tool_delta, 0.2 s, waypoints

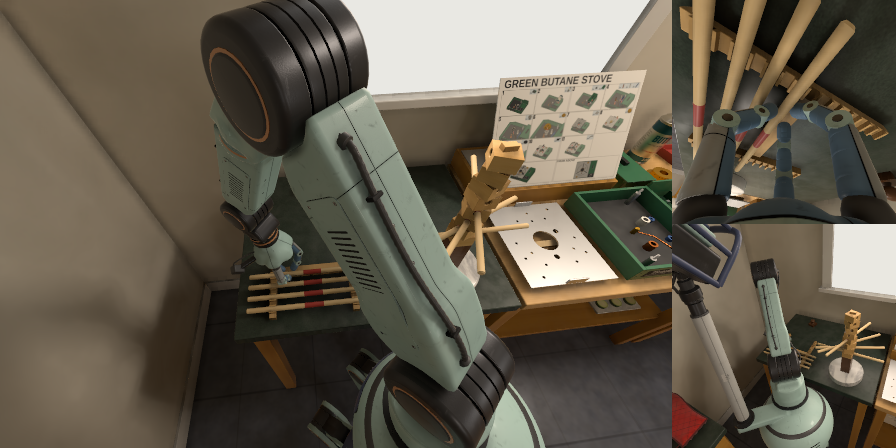R -125 653 373, 17 99 2, -11 0 99, 17, tips 0 -17 146, 14 8 146, -14 8 146. Base. Head -52 51. Camera 682, 0 78 63, 100 0 0

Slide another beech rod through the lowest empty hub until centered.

R500500502500500500487t500507497i491494496m508495496
